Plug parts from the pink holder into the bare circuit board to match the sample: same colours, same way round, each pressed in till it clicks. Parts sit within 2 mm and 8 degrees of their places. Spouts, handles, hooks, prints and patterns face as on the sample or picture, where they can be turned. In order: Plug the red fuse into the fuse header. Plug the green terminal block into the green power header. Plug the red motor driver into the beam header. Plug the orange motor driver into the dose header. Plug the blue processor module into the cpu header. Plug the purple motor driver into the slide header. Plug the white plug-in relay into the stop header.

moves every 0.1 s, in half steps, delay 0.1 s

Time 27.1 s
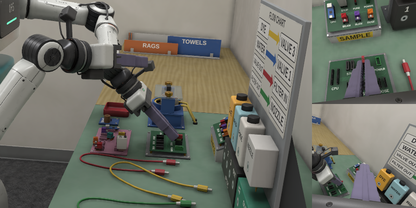C518 R499563511570518569571476434000e411607434 L524626554571571499498500400005e459556625

L499508502
hold
L499508502
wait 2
R502502501
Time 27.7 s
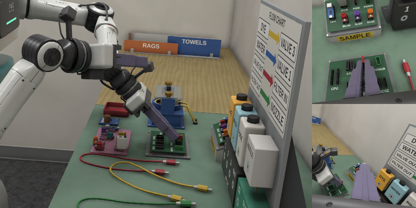C518 R499563511570517569571476434000e411607434 L524626554571570499498500400005e459557625

R502504505499498502500
R504508512498494506500
R507514520494490509500
R509520525491488512500e537474489
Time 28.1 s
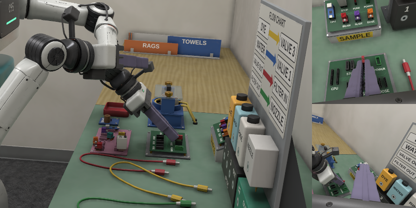C518 R500565513567521571574477437000e414605433 L524626554571570499498500400005e459557625

R511526528489486517500e544466485
R511530528486486520500e553460486
R513534522483486521500e558454484
R514538514480488522500e557446481
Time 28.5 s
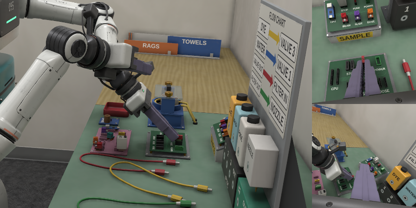C518 R503572520553540575584483449000e426597430 L524626554572570499498500400005e459556625

R514540501475490525500e555440481
R516538487475492527500e550434481
R517534474475496525500e542432480
R516528463475502525500e534432479
